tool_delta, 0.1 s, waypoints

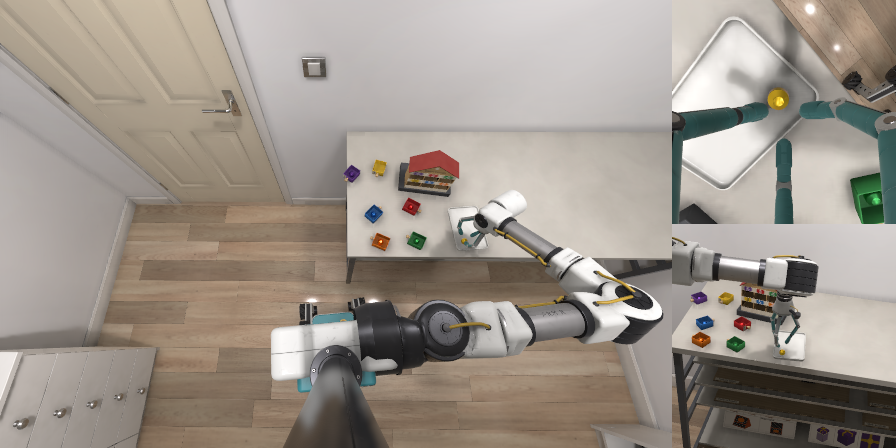R 506 1090 367, -1 100 0, -96 -1 -29, 33, tips 0 -23 199, 20 11 200, -20 11 199. Base. Camera 1153, -1 93 36, 100 1 0

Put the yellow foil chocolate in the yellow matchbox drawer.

R505491509501500508499t500501500i500499500m500500500 B500500500
